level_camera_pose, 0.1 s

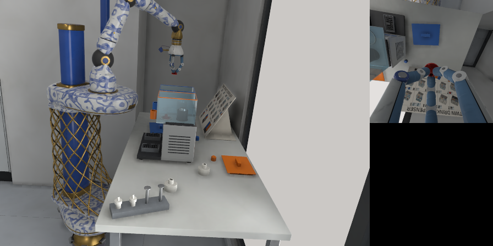R -40 263 1753, 0 100 -1, 34 1 94, 8, tips 0 -12 145, 10 6 145, -11 6 146. Base. Camera 1349, 3 32 95, 100 -9 0
R490566688500600499534501594008t500500500i500500500m500500500 B500500500

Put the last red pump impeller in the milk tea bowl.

R490566688500600499534501594000t500509495i489494494m513493492 B488478500
